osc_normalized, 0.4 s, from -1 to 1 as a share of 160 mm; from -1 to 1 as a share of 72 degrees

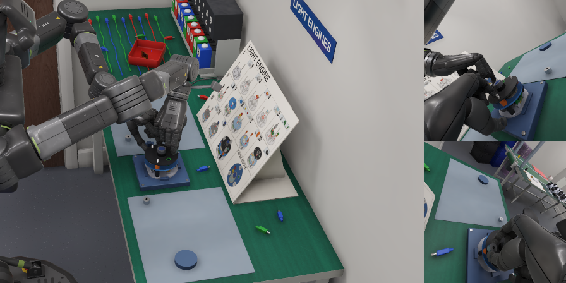R 519 -23 83, 0 -4 -100, -49 -87 3, 4, tips 14 33 124, 16 60 126, 7 44 65, -9 41 57, -21 40 52. L 463 24 61, 36 -40 -84, -57 62 -54, 28, tips 15 -17 125, 15 -77 125, 6 -44 75, -10 -40 66, -21 -39 60. Base. Camera 163 -1469 1246, 24 76 -60, 97 -25 8

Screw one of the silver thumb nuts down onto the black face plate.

[0.004, -0.002, 0.012, 0.002, -0.003, -0.156, 1.00, 0.000, 0.000, 0.000, 0.000, 0.000, 0.000, 0.000, 0.006, 0.000, -0.006, 0.005, -0.003, -0.004, 0.011, -0.010, 0.000, 0.000, 0.000, 0.000, 0.000, 0.000, 0.46, 0.000, 0.000, 0.000, 0.000, 0.000, 0.000, 0.000, 0.000, 0.000, 0.000, 0.000, 0.000, 0.000, 0.000, 0.000, 0.000, 0.000, 0.000]
